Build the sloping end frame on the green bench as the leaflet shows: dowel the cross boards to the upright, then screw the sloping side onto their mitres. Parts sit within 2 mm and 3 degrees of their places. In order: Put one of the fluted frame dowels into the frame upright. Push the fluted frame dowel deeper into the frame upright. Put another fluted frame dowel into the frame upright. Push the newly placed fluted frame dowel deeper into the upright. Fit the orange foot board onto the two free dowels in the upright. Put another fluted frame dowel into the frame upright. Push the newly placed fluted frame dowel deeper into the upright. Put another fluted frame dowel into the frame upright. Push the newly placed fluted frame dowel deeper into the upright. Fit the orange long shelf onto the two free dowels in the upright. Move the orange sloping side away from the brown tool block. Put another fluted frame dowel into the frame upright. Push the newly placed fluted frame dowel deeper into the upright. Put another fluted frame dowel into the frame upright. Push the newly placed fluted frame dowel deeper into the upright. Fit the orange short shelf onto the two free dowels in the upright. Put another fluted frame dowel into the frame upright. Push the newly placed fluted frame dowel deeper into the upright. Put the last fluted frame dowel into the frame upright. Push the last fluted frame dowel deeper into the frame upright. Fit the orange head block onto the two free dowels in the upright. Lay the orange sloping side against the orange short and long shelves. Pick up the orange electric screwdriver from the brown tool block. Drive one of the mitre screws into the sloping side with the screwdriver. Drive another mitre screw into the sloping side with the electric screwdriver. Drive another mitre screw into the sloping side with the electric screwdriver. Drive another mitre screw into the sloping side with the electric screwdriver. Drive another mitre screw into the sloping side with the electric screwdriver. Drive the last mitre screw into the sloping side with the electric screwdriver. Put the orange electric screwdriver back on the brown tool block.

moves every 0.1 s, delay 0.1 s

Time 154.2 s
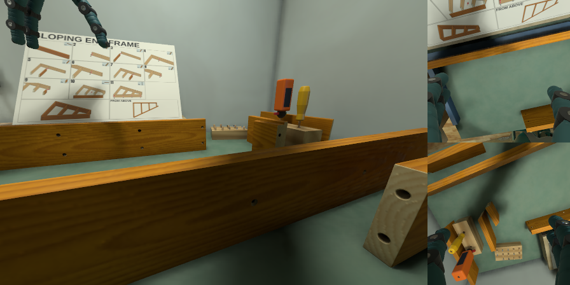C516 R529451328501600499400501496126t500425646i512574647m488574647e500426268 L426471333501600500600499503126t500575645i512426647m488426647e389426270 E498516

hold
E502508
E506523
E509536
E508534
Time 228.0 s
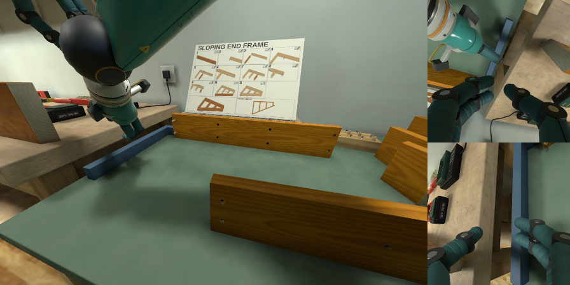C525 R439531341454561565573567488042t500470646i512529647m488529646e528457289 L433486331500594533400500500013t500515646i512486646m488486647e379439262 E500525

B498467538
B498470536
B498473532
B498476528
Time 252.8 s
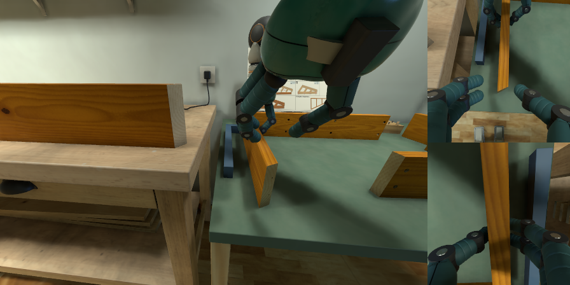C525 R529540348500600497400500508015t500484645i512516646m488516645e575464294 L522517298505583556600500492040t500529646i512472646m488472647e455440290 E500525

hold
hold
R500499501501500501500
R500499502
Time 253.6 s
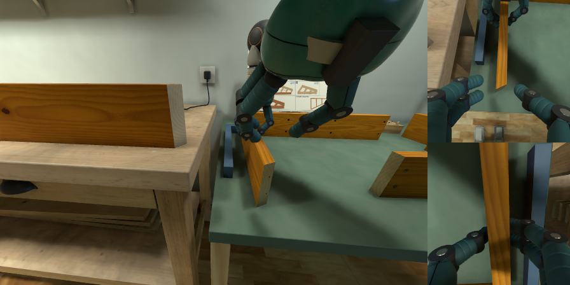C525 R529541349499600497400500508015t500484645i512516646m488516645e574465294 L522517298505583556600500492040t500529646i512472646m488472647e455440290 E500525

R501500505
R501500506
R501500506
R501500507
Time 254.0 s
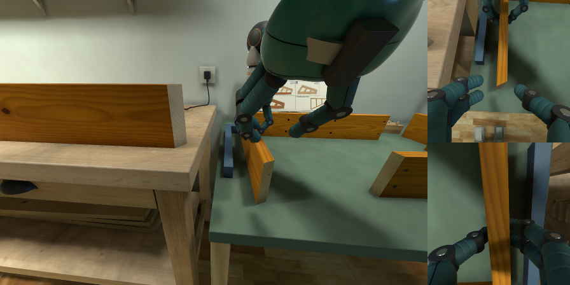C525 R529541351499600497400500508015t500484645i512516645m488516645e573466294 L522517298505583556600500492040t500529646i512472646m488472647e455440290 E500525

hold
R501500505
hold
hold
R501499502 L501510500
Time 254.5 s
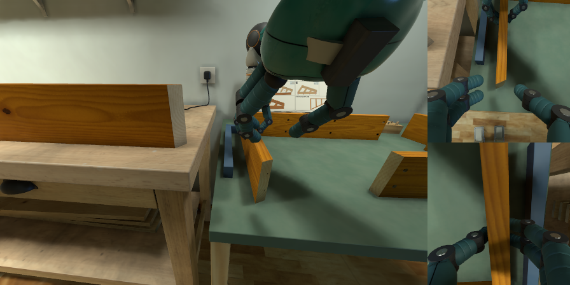C525 R529541352499600496400500508015t500484645i512516645m488516645e571467295 L522517298505583556600500492040t500529646i512472646m488472647e455440290 E500525

R500500500t500524488i500478490m500480491 L502521499t500495500i500504500m500504500
R500500500t500509497i500492497m500493498 L503529501t500495499i500503500m500504499
R501500501501500500500t500499500i500501500m500501500 L504531504t500484495i500511497m500512497
R501500508505500499500t500498500i500502500m500502500 L503529509t500496499i500502500m500503499e506517503
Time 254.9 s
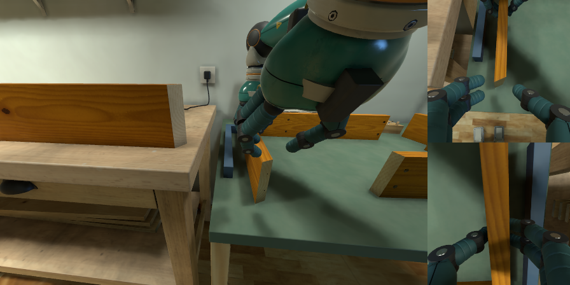C525 R529541352499600497400500508016t500483645i512517646m488517645e572466294 L523524297505583555600500492035t500526646i512474646m488474647e458445291 E500525

R502501516511501499500t500497500i500503500m500503500 L501526514t500489497i500509498m500509498
R503502526518501498500t500497500i500503500m500503500 L501524516t500507503i500497502m500496502
R503502533523500498500t500497500i500503500m500503500 L501524516t500506502
R503502536525500498500t500497500 L501524516500501500500
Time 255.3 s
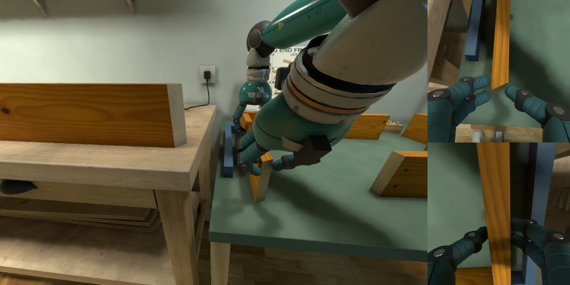C525 R529541358501599512400500509023t500480645i512520646m488520646e574465294 L524536302505583555600500492019t500517643i512481645m488482645e459453292 E500525

R503503535524500498500t500497500 L501523516m500498500
R502502529520500498500i500501500m500501500 L501519513
R501502521515500499500t500504500i500497501m500498501e498499501 L501513509t500496500i500505500m500505500
R500501511509500499500m500497501 L501507505
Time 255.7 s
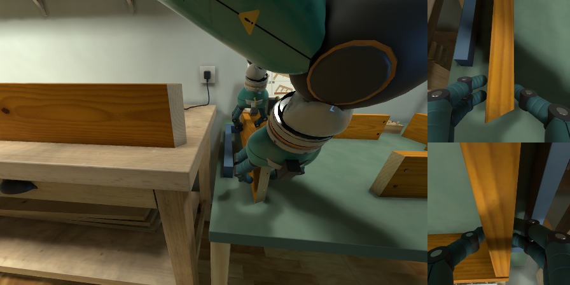C525 R531542374504590544400500509028t500477645i512522646m488522646e575465294 L525545309505583555600500491030t500524645i512477647m488477647e459460293 E500525

Ri500496500 L500502501t500495500i500506500m500505500
Rt500505500i500495500m500495500 Lt500495500i500506500m500505500
Rt500499500i500495500m500495500 Lt500495500i500506500m500505500
Rt500499500i500498500m500495500 Lt500501500i500501500m500505500
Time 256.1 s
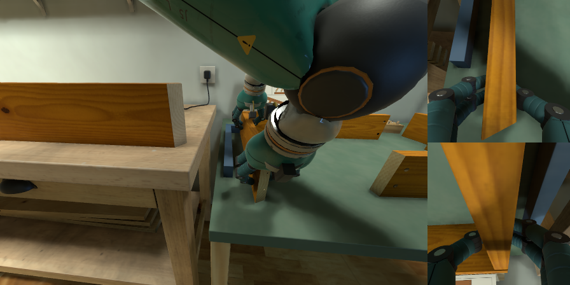C525 R531541377505586551400500509021t500481646i512518647m488519647e574464294 L525547310505583555600500491021t500519645i512482647m488482647e459461293 E500525

Rt500507497i500495498m500495498 Lt500487495i500511496m500510496
Rt500523491i500486494m500486494 Lt500474487i500521490m500519491
Rt500534482i500476489m500477489 Lt500464479i500528486m500526486
Rt500535479i500474487m500474487 Lt500466479m500526487
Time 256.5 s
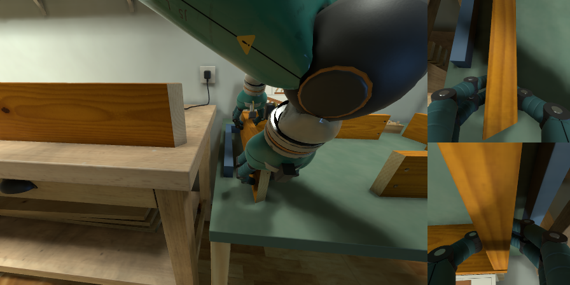C525 R531542377505586551400500509017t500482645i512516646m488516647e574464294 L525547310505583555600500491017t500518645i512484647m488484647e459461293 E500525

Ri500473487m500473487 Lt500466480m500527487
Rt500533480 Li500528486
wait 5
L501499500
hold
hold
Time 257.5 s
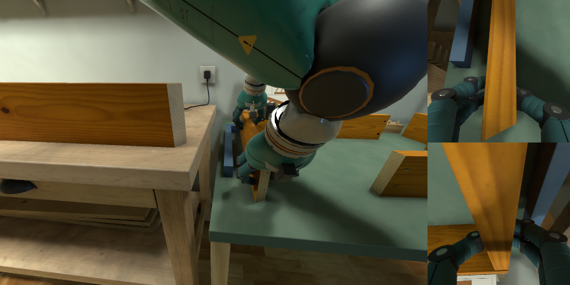C525 R531542377505586551400500509015t500484645i512516646m488517646e574464294 L525547310505583555600500491015t500517645i512484646m488484646e459461293 E500525

hold
R500500503 L500499503
R501500507 L500499506
R501499510500500500500 L501499510
R501500513 L501500513
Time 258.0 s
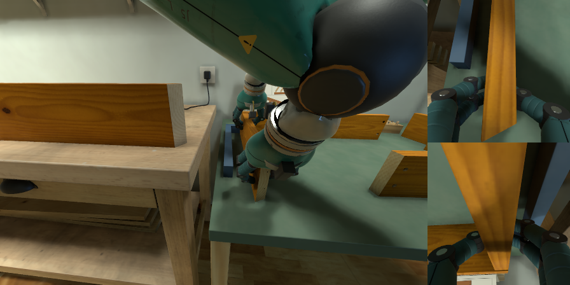C525 R531542378505586550400500509015t500484645i512516646m488516646e573465295 L525547311505583555600500491015t500517645i512484646m488484646e459461294 E500525

R501500515 L501500515
R502500517 L501500516
R502500518 L501500517
R502500518 L501501517
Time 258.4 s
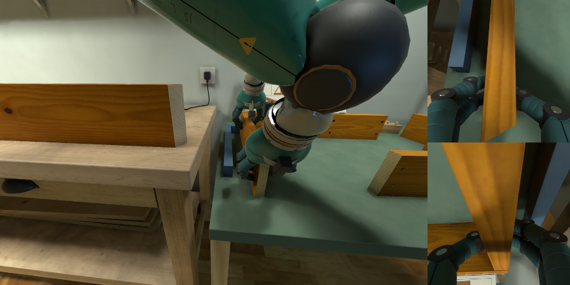C525 R531542380505587549400500509015t500484645i512516646m488516646e571467296 L525547314505584555600500491015t500516645i512484646m488484646e459461295 E500525

R502500517 L501501517
hold
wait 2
R502500516 L501502517
R502500517 L501502518
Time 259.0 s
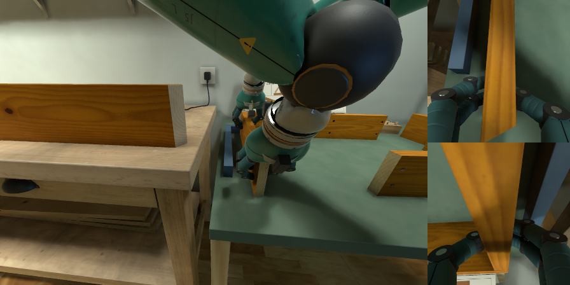C525 R531542381505587549400501509015t500484644i512516646m488516646e570468296 L525547314505584554600500491015t500516644i512484646m488484646e459461295 E500525

R502500517 L501501518
R502500517 L501501518
hold
hold
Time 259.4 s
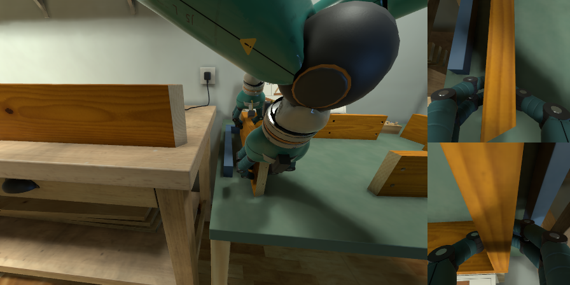C524 R531542382505587549400501509015t500484644i512516646m488516646e569468296 L525547315505584554600500491015t500516644i512484646m488484646e459461295 E500525

hold
R501500507 L500500509e502496499
R500500500 L500499501
R500500499 L500500499
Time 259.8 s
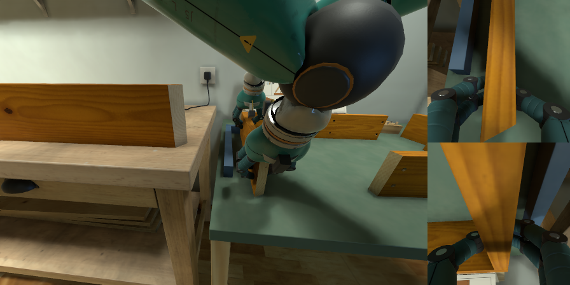C525 R531542381505586550400500509015t500484645i512516646m488516646e570468295 L525546314505583555600500491015t500516644i512484646m488484646e459461294 E500525

hold
hold
hold
hold
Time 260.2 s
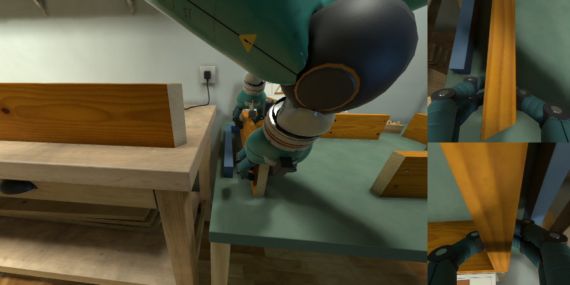C525 R531542380505586551400500509015t500484645i512516646m488516646e572466295 L525546313505583555600500491015t500516644i512484646m488484646e459460293 E500525

hold
R500500500
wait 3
R499500500
R496500500 L497499500
R492500501 L493499501
R485500502 L488500501
R481500502 L484500502
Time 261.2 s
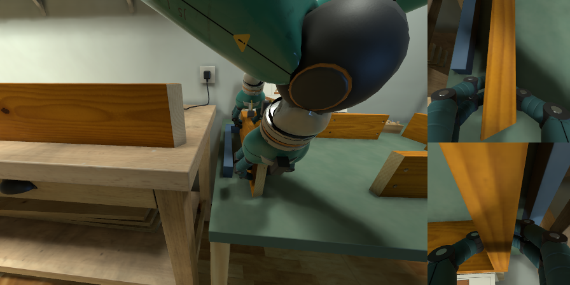C525 R530542380505586551400500509015t500484645i512516646m488516646e570467295 L524546313505583555600500491015t500517644i512484646m488484646e458460293 E500525

R478500502 L483499502
R479500502 L484499502
R482500502 L487500502
R487500502 L490500502
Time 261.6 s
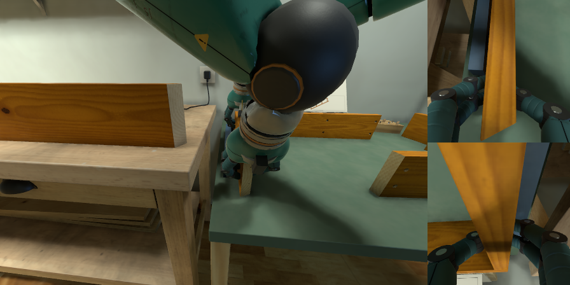C525 R523542381505586551400500509015t500484645i512516646m488516646e564468295 L517546314505583555600500491015t500516644i512484646m488484646e452459294 E500525

hold
Rt500526486i500479491m500479491 L500499501t500474487i500522491m500521491
Rt500509497i500493498m500493498 Lt500491497i500508498m500507498
Rt500499500i500501500m500501500 Lt500501500i500499500m500499500
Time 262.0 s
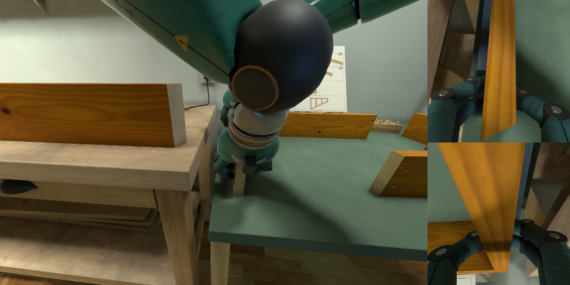C525 R520542381505586551400501509015t500483645i512516646m488516646e561469296 L514547314505583555600500491016t500517644i512484646m488484646e450459295 E500525

Rt500498500i500502500m500502500 Lt500502500i500498500m500498500
Rt500498500i500504500m500504500 Lt500503500i500497500m500497500
Rt500498499i500505500m500505500 Lt500504499i500497499m500497499
Rt500494499i500508500m500508500 Lt500508500i500492499m500492499
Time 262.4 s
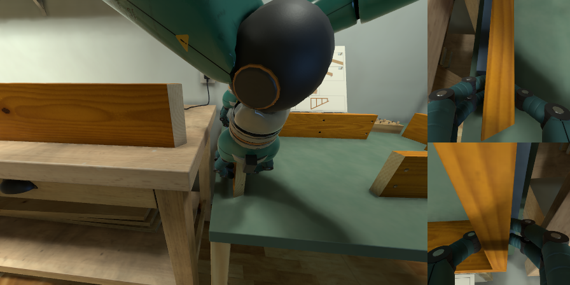C525 R520542381505586551400500509022t500479645i512518646m488518646e561469295 L515546314505583555600500491021t500519645i512481647m488481647e450458295 E500525

Rt500493500 Lt500506501i500493500m500493500
Li500495500
Rt500498501i500502501
Lt500501500
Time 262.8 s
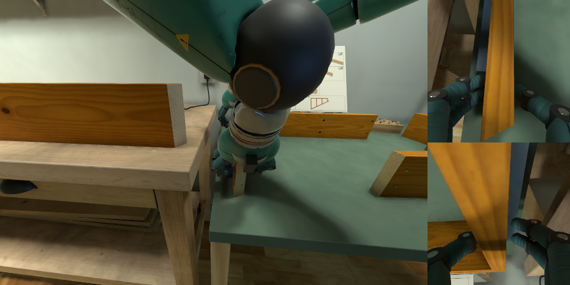C525 R520542381505586551400500509035t500472645i512525646m488525646e561469296 L515546314505583555600500491035t500526646i512474647m488474646e450458295 E500525

Rt500501500
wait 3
R499481489 L500491494
R498462478t500504500i500495499m500497500 L499481487
R498450478t500512500i500489499m500489500 L498468479
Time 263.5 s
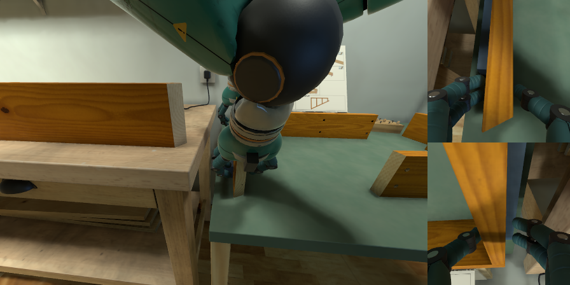C525 R519536378505586551400500509036t500473645i512526647m488526646e563466295 L515544312505583555600499491036t500527646i512474646m488474647e450458294 E500525

R498455482t500508498i500493498m500494499 L497462474e498470495
R499471490t500502500i500498500m500499500 L497457475
R500490497t500504500i500496500m500496500 L497456479500499500500
R500500500t500502501i500497501m500497501 L493457491499497499500
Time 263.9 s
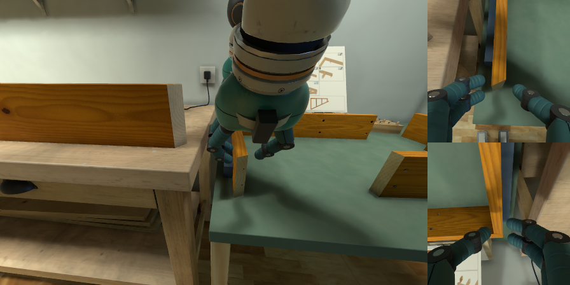C525 R519522372505586551400500509021t500480645i512518646m488520646e570453294 L513527302506583556600499491036t500527646i512474646m488474647e448446293 E500525

Rt500504501 L486458504498495498500
Rt500506498i500496499m500496499 L476463513498491496500
Rt500518492i500487495m500486495 L467468518497488495500e458482490
Rt500499500i500499500m500499500 L463470521497486494500e455483487
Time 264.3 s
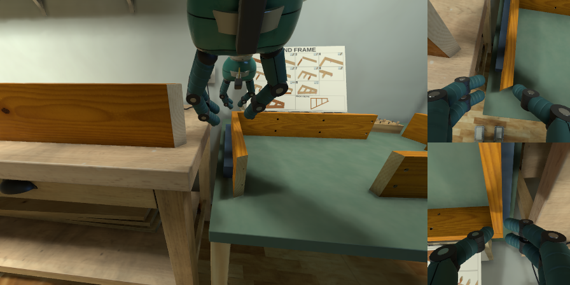C525 R519521372505586551400500509011t500486645i512514646m488515646e570453294 L505510304504584554600495501036t500527646i512474646m488474647e438435289 E500525

Rt500495502m500502501 L463470521497486494500
L463470520497486494500
Ri500503501 L463471520497486494500
L463472521497486495500
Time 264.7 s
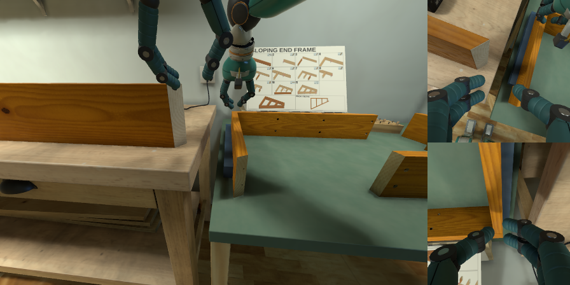C525 R519521372505586551400500509011t500485645i512513646m488514646e570453294 L489497313501586551597486522036t500527646i512474646m488474647e419430283 E500525

L462472521497486495500
L460475518497486494500
L458479516497486493500e468498479
L454486514496485493500e469501478
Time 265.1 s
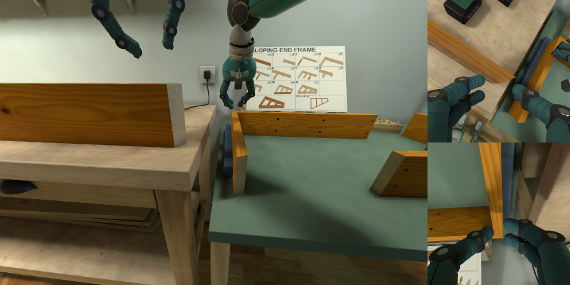C525 R519521372505586551400500509012t500485645i512514646m488514646e570453294 L472486321499589546588479542036t500527646i512474646m488474647e404428275 E500525

L452491513496484493500e469505478
L451493512496484492500e471507478
L450495511496484492500e473508478
L450498511497484493500e476507478
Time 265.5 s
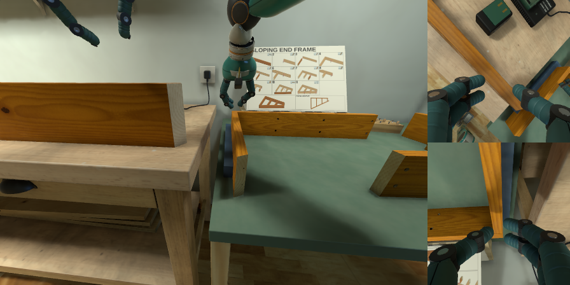C525 R519521372505586551400500509012t500485645i512514646m488514646e570453294 L452482326499591541573473562036t500527646i512474646m488474647e390430266 E500525

L452502510497486494500
L461505508497489495500
L472505506498493496500
L485504504499496499500
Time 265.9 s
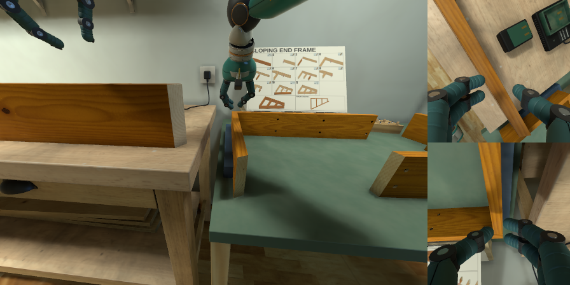C525 R519522372505586551400500509012t500485645i512514646m488514646e570454294 L434483330500593536558470576036t500527646i512474646m488474647e381434257 E500525

hold
hold
hold
hold
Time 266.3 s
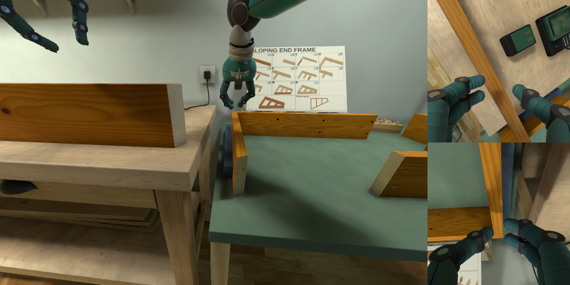C525 R519522372505586551400500509012t500485645i512514646m488514646e570453294 L431484331500593536556471578036t500527646i512474646m488474647e380435256 E500525

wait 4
B500499501
B499497502
B499493505
L501500500 B498490508
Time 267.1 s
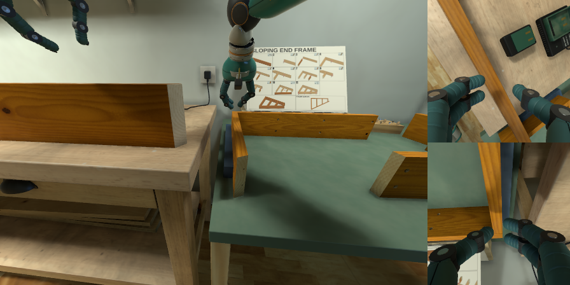C525 R519522372505586551400500509012t500485645i512514646m488514646e570453294 L431484331500593536556471578036t500527646i512474646m488474647e380434256 E500525

B498486511
B497483513
B497480515
B496477517
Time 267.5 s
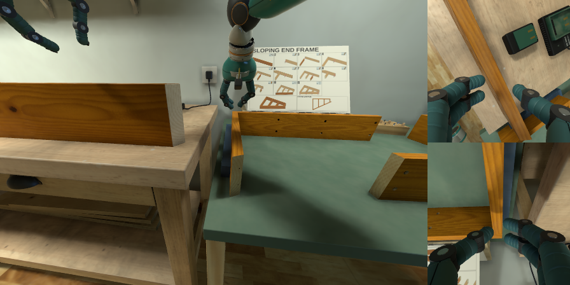C525 R519522372505586551400500509012t500485645i512514646m488514646e570453294 L431484331500593536556471578036t500527646i512474646m488474647e380434256 E500525

B495474520
B495472522
B495469524
B495467525
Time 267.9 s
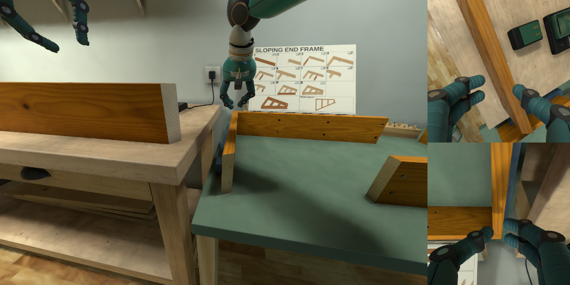C525 R519521372505586551400500509012t500485645i512514646m488514646e570453294 L431484331500593536556471578036t500527646i512474646m488474647e380435256 E500525

B495465527
B494464528
B494463529
B494462530
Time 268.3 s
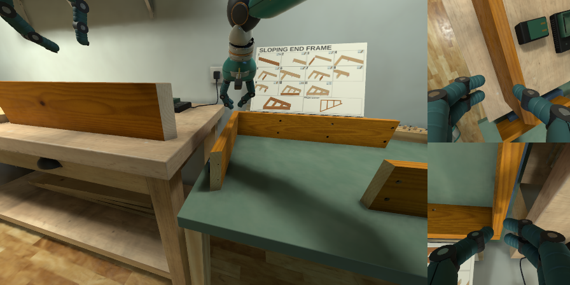C525 R519522372505586551400500509012t500485645i512514646m488514646e570453294 L431484331500593536556471578036t500527646i512474646m488474647e380435256 E500525

B494460531
B494460531
B494460530
B494461530
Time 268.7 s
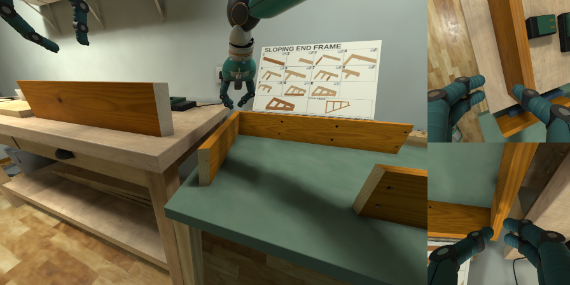C525 R519522372505586551400500509012t500485645i512514646m488514646e570453294 L431484331500593536556470578036t500527646i512474646m488474647e380435256 E500525

B494461530
B494462529
B494464528
B494465527
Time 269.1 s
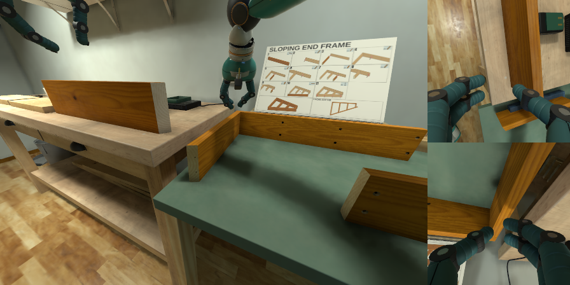C525 R519522372505586551400500509012t500485645i512514646m488514646e570453294 L431484331500593536556470578036t500527646i512474646m488474647e380435256 E500525

B494467526
B495469524
B496471522
B496473521
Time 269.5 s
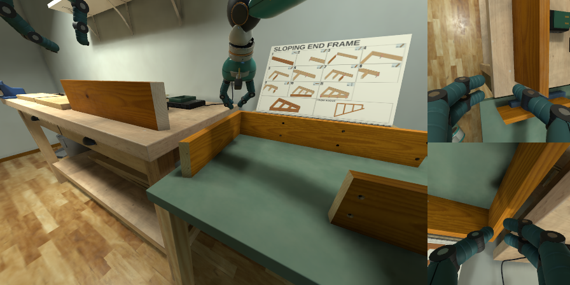C525 R519521372505586551400500509012t500485645i512514646m488514646e570453294 L431484331500593536556470578036t500527646i512474646m488474647e380435256 E500525

B496476519
B496480516
B497483513
B497486511
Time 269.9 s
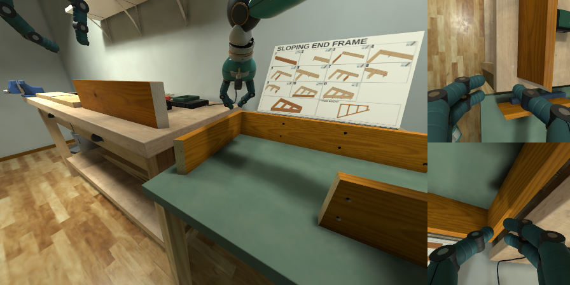C525 R519522372505586551400500509012t500485645i512514646m488514646e570453294 L431484331499593536556471578036t500527646i512474646m488474647e380435256 E500525

B498489509
B499493506
B499496503
hold
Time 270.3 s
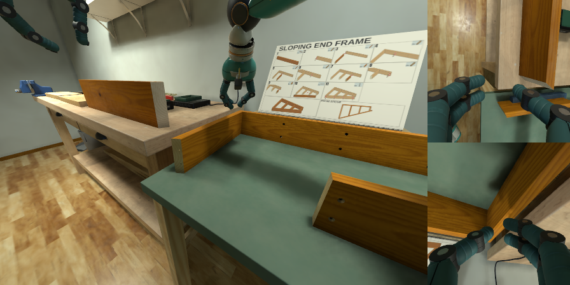C525 R519521372505586551400500509012t500485645i512514646m488514646e570453294 L431484331499593536556471578036t500527646i512474646m488474647e380435256 E500525

hold
hold
hold
R506501497498495499500
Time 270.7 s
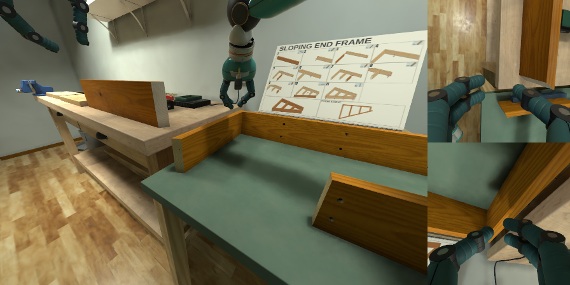C525 R519521372505586551400500509012t500485645i512514646m488514646e570453294 L431484331500593536556471578036t500527646i512474646m488474647e380435256 E500525

R512502492497488498500
R519504488495481497500
R524505485493476496500
R526506484492474496500
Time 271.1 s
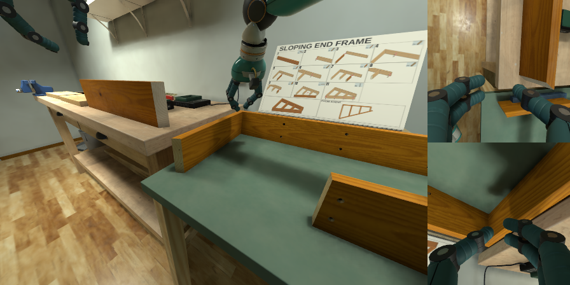C525 R525523368498589546401504488012t500485645i512514646m488514646e577453292 L431484331500593536556471578036t500527646i512474646m488474647e380435256 E500525

R525506484492474496500
R525506484492474495500
R525505485492473495500
R526506484492473495500
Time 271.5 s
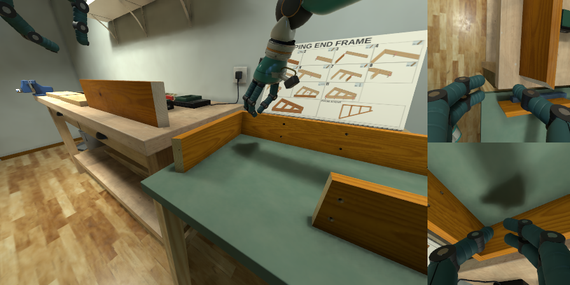C525 R535525361488594533413506451012t500485645i512514646m488514646e590454288 L431484331500593536556471578036t500527646i512474646m488474647e380435256 E500525

R525506485492474496500
R525506484492474496500
R525505484492473495500
R525506484492473495500
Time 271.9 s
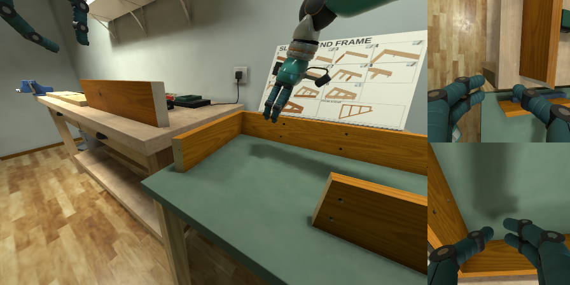C525 R546528354485598516439503421012t500485645i512514646m488514646e598457285 L431484331500593536556471578036t500527646i512474646m488474647e380435256 E500525

R525506485493474495500
R525506485493474495500
R524506484492473495500
R525506484492473495500
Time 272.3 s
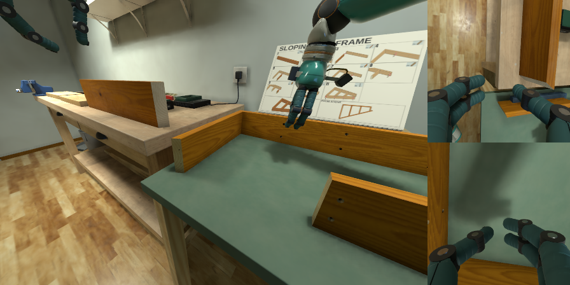C525 R557530347489599500474497403012t500485645i512514646m488514646e601459284 L431484331500593536556471578036t500527646i512474646m488474647e380435256 E500525

R524506484492474495500
R525506484492474495500
R524506484492474495500e501499499
R524506485492474496500e502498498
